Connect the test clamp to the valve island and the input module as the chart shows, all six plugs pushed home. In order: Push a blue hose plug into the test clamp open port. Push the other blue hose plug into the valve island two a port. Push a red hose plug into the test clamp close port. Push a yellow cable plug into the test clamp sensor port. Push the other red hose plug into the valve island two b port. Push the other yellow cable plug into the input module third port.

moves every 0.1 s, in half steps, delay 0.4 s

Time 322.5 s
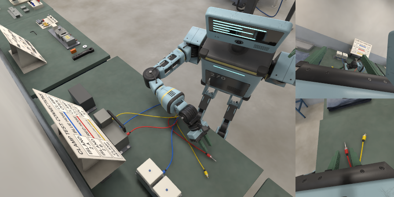C550 R570740365550571451430500429031e499700457 L640626392420506441441483579110e743670406

R514546481500502500500
R516558482
R509556489500502500500
R504546496
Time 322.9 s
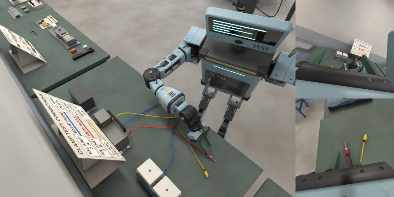C550 R571742364550571450430499429031e499701456 L640626392420506441441483579110e743670406

R500530498
R500514500
hold
hold
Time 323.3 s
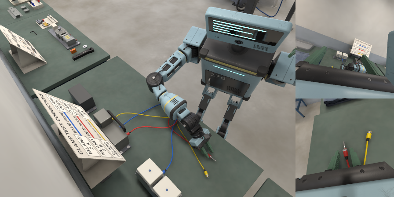C550 R573753361549572450429500430031e503708454 L641626392420506441441483579110e743670406

R500502500500500500469
hold
hold
hold
hold
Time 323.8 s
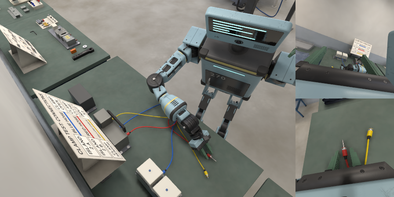C550 R573755361549571450429500430030e503709454 L641626392420506441441483579110e743670406

hold
R500478500502506500500
R496450498502516500500e490466499
R485430493500532502500e486454499
R471430491500548502500e486458503
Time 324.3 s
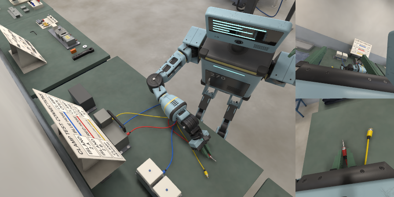C550 R573755361549571450429499430013e503709454 L640626392420506441441483579110e743670406

R451440491500556500500e487468507
R433450490500558500500
R419470494500558500500
R413482494500558502500
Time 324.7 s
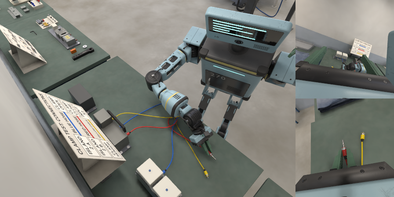C550 R570742360536572441415500448013e501701454 L641626392420506441441483579110e743670406

R413494494500558502500
R411498495500558500500
R411504499500558500500e500498500
R411508499500558502500e503496494
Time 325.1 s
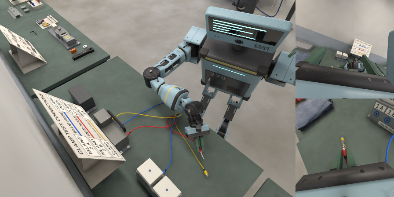C550 R553735359508572431401500488013e498698457 L640626392420506441441483579110e743670406

R413514496500556502500
R417522494502556500500
R422526485502558500500
R430532481500554502500
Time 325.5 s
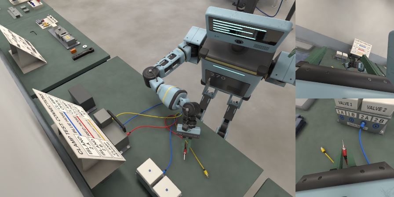C550 R534735358478572434405500532013e498698457 L640626392420506441441483579110e743670406

R446532477500538502500
R464530477500522500500e526506477
R483516486
hold
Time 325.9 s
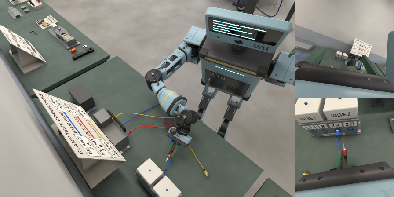C550 R516741355453573450427500568013e504701451 L640626392420506441441483579110e743670406

R500500500
R500500500500500500500
hold
R498500498
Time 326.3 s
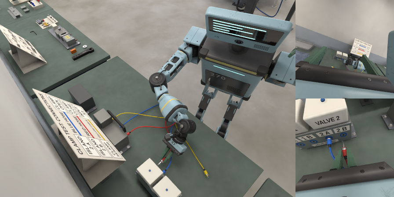C550 R511745352448573455434500575013e507702448 L640626392420506441441483579110e743670406

R494498499
R492496497
R490496497498500502500
R492498497
R492500497
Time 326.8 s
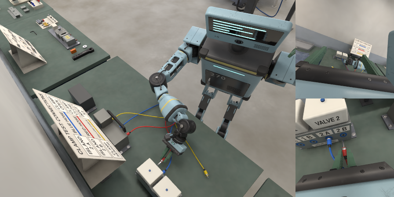C550 R511745352448573455434500575013e507702448 L641626392420506441441483579110e743670406

R492498497
R494498497
R493500495
R493500493
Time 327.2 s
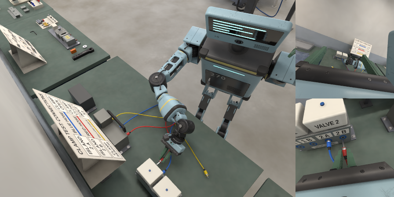C550 R509744351448572454434500575013e507702449 L640626392420506441441483579110e743670406

R491500493
R491500493
R491498491
R491498491
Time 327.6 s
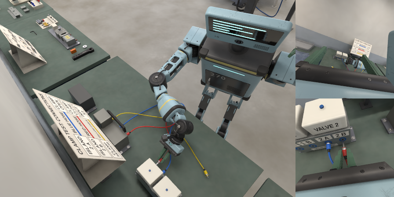C550 R507744350448572454434500575013e507702448 L640626392420506441441483579110e743670406

R493498491
R491498491
R491498489
R491498489
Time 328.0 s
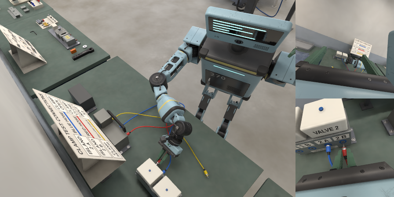C550 R505744349448572454434500575013e508702447 L640626392420506441441483579110e743670406

R491498489
R489498489
R487500487
R482500484
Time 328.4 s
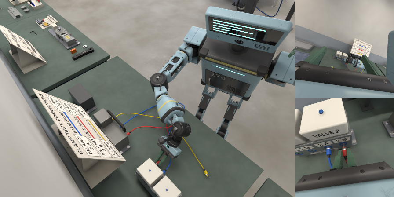C550 R503744348448572455434499575013e509702447 L641626392420506441441483579110e743670406

R482500482
R482498484
R485498485
R484498483
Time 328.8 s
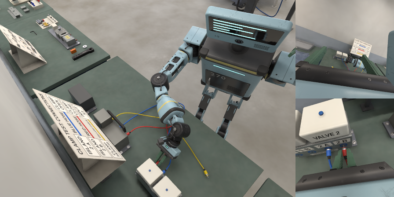C550 R503744347448573455434499575013e510702446 L641626392420506441441483579110e743670406

R480498482496500502500
R500502498498500500500
R502502502
hold
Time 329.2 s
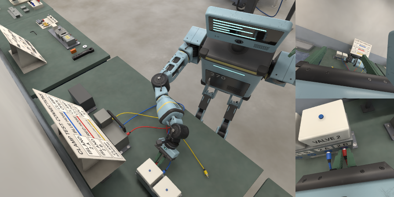C550 R501744346448573456434499575014e511701445 L641626392420506441441483579110e743670406

hold
R502500500
hold
R502498502498500502500
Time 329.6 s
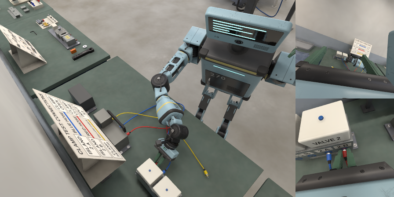C550 R501744345448573455434500576013e510702445 L640626392420506441441483579110e743670406

R504498504
R506498503
hold
hold
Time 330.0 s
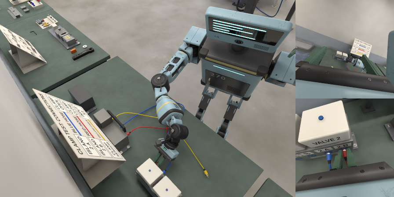C550 R501744345448572455434500575013e510702446 L640626392420506441441483579110e743670406

R500498502500500500500
hold
hold
hold
R500500500
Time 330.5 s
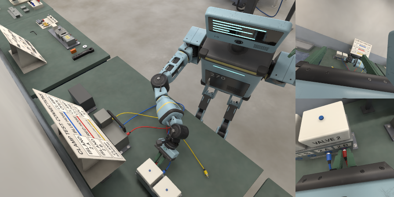C550 R501744345447571454434500575013e510702446 L640626392420506441441483579110e743670406

hold
hold
hold
R500500500500500500518
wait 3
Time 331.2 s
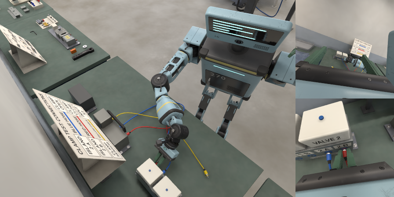C550 R501744345447571454434500575013e510702446 L640626392420506441441483579110e743670406

R500496502
R511476507498496500500
R525452512498492502500
R549442509493476507500
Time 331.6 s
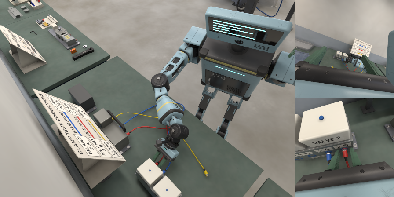C550 R501744345447571454434500575031e510702446 L641626392420506441441483579110e743670406

R573444503489456509500
R588460496487446509500e470490527
R602478490485444508500e480496520
R609496489490444505500
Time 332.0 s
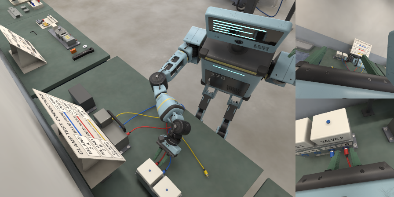C550 R507736347450569447428500569031e506699449 L641626392420506441441483579110e743670406

R613506489498444500500
R611512489506444497500
R610514491512444497500e514488483
R608520494516444498500e522480474
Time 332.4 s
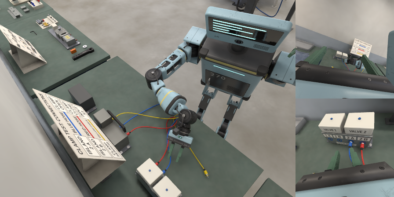C550 R528730346473560425406500534031e501699453 L640626392420506441441483579110e743670406

R602526496516446500500
R578534498512458501500
R546536500506472499500
R520526500502486500500
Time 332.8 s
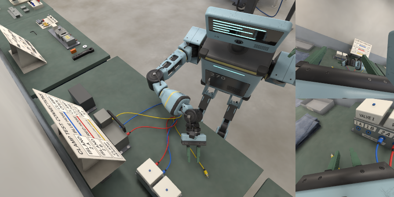C550 R552733344505566425400500493031e505697449 L640626392420506441441483579110e743670406

hold
hold
hold
R503522488502500500500
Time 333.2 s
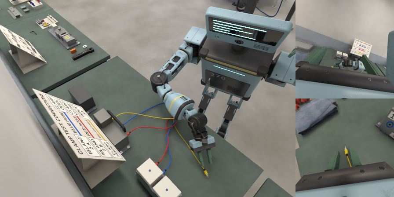C550 R564740343521570432405500470031e509699446 L640626392420506441441483579110e743670406

R506546475
R506558475
R502558484500502502500
R499546494e514518495
R500530500
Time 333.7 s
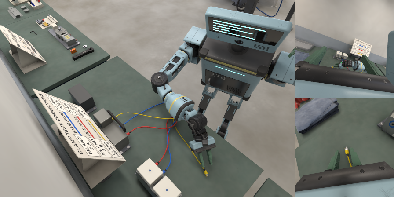C550 R565743342521571433405500470031e512702444 L640626392420506441441483579110e743670406

R500512500
hold
hold
R500502500500500500469
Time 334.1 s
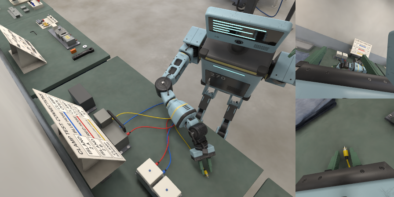C550 R565754339520571433404500471031e515706443 L641626392420506441441483579110e743670406

hold
hold
hold
hold
hold
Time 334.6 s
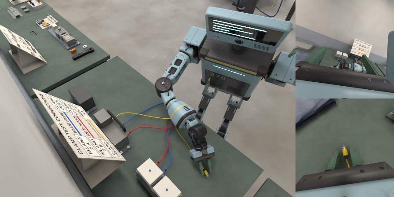C550 R565755339521571432404500471023e515706443 L641626392420506441441483579110e743670406

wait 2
R496474500502502500500
R490442505502504500500
R474414521500510500500
R452410543500514500500e445450533
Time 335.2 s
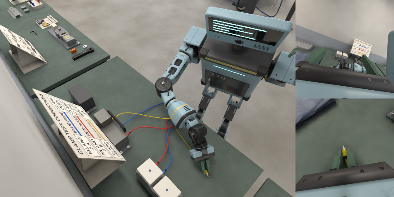C550 R565755339521571432404500471014e515706443 L641626392420506441441483579110e743670406

R430422561500516500500e431454553
R417442574500518500500e426466569
R409458579500518500500e429474579
R407464581500516500500
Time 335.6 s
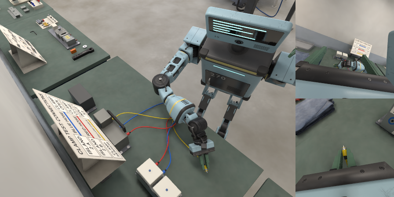C550 R559739344516571431403500477014e508698447 L641626392420506441441483579110e743670406

R408468583502516500500
R408470585502516500500
R408470585502518500500e453480601
R406470585502518500500e462478602
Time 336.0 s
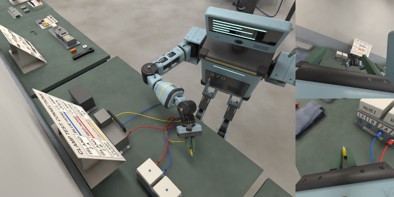C550 R540728360507571430400500490014e492692464 L641626392420506441441483579110e743670406

R408468583502516500500e471482599
R408468583500516500500e478484605
R408468583500516500500
R408470583502518500500
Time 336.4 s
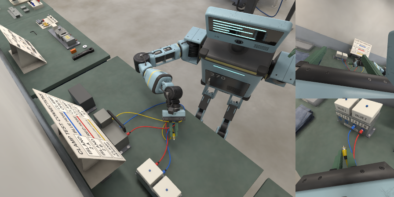C550 R520721379498571430400500503014e482689485 L641626392420506441441483579110e743670406

R408474583502518500500
R408476583500516500500
R406486585500516500500
R406496587502518500500
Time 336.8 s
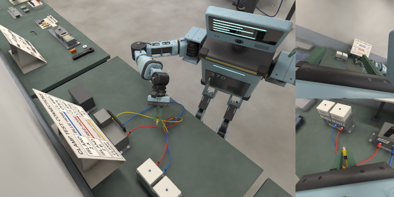C550 R499715397489571431401500516014e479686508 L640626392420506441441483579110e743670406

R406506585502518500500
R408514585500516500500
R408524585500516500500
R408530585500518500500
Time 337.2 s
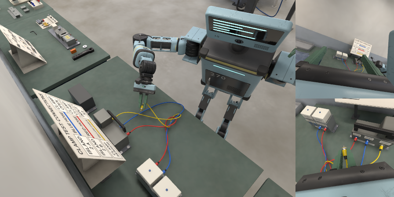C550 R479711416480572433404500528014e482685529 L640626392420506441441483579110e743670406

R410532583502518500500
R410532583502516502500e525500548
R410532583500516502500e522502542
R410532585500518500500e520504536
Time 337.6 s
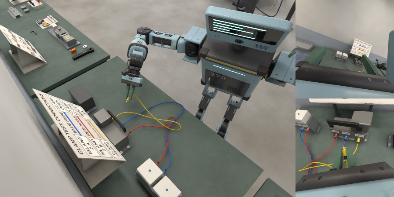C550 R458716434472571436408501540014e488685546 L641626392420506441441483579110e743670406

R408530585500518500500
R410534583500516500500
R408534585500516500500
R410532583500518500500
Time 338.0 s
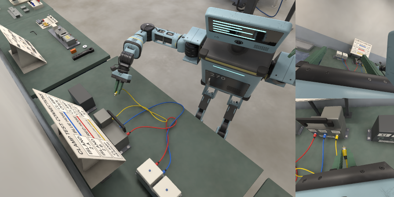C550 R438723453464572440414500552014e493685555 L641626392420506441441483579110e743670406

R408532583500518500500
R405536578502518502500
R402544564502518502500
R402552544500516500500
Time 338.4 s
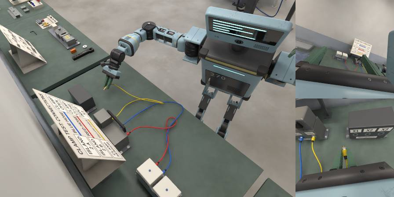C550 R418730471457572445422500562014e495684558 L641626392420506441441483579110e743670406

R421548512500512500500
R447540487
R474520484
R493506493500502500500
